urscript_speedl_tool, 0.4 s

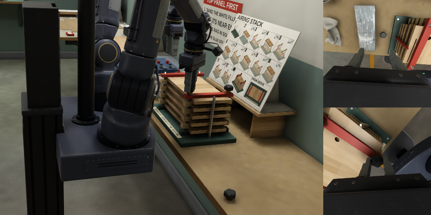R 129 411 1274, 0 100 0, -49 0 -87, 30. L 73 379 1671, 0 100 0, 32 0 -95, 66. Base. Camera 606, 3 36 93, 100 -8 0

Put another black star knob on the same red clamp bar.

speedl(in_tool([0.000, 0.000, 0.000, 0.00, 0.00, 2.18]), a=5) # right
rq_move(254) # right
speedl(in_tool([0.000, 0.000, 0.000, 0.00, 0.00, 0.00]), a=5) # left
rq_move(102) # left
set_base([0.000, 0.000, 0.000])
